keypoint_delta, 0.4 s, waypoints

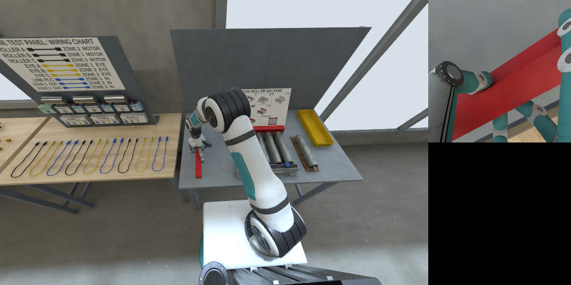R -105 799 538, 1 100 -1, -100 1 -6, 34, tips 0 -26 145, 94 -31 144, 14 20 145, -14 20 145, -94 -31 144. Base. Camera 885, 0 80 60, 100 0 0

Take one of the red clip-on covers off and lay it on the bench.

R503553499483501500512500502t500527483i500500500m491478487r509477487l500500500
